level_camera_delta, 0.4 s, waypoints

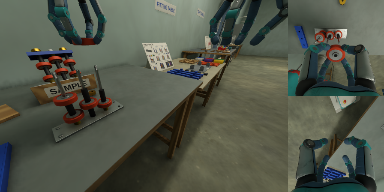R 204 -3 252, 0 100 0, -56 0 83, 57, tips 0 -35 123, 35 0 123, 0 35 123, -35 0 123. L -139 -5 260, -1 100 0, -5 0 100, 41, tips 0 27 123, 28 0 123, 0 -28 123, -26 0 123. Base. Head -15 30. Camera 215, 0 50 87, 100 0 0

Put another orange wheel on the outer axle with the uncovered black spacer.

R498500501500499499501t500500500i500500500m500500500r500500500 L498499499500500500485t500487495i480500492m500519493r520500491 B503501489
